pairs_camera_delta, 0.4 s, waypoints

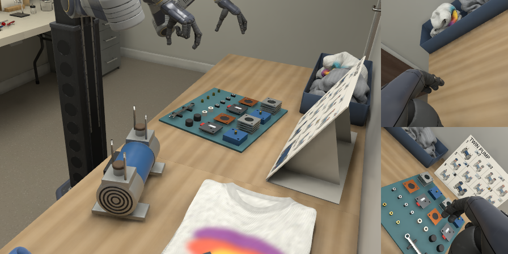R -28 -280 1283, -4 87 48, 96 16 -21, 74, tips 15 2 124, 24 91 125, 6 91 125, -10 40 66, -22 39 60. L 177 -434 1724, -5 87 49, -99 -11 10, 96, tips 15 12 123, 21 -106 124, 4 -106 125, -13 -107 122, -28 -104 102. Base. Camera 1425, 5 -87 -49

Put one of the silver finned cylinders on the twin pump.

R: position x=-1 y=-1 z=+1 rotation rx=-0.2 ry=+0.0 rz=-0.1 grip=+1 thumb thumb_x=+0 thumb_y=+0 thumb_z=+0 index index_x=+0 index_y=+0 index_z=+0 middle middle_x=+0 middle_y=+0 middle_z=+0 ring ring_x=+0 ring_y=+0 ring_z=+0 little little_x=+0 little_y=+0 little_z=+0 | L: position x=-1 y=-1 z=+1 rotation rx=-0.1 ry=+0.0 rz=+0.0 | base forward=+23 left=-8 turn_left=-0.3
